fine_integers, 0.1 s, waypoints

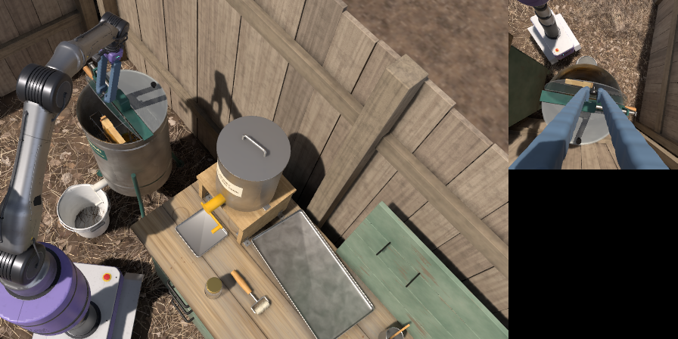R 822 -86 1099, -3 23 -97, 64 76 15, 24. Camera -337 -641 2837, 45 -6 -89, 9 -99 11
82169,-8638,109936,-10163,-28414,-3086,2386

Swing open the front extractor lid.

85898,-12086,110551,-10811,-27926,-3521,2074
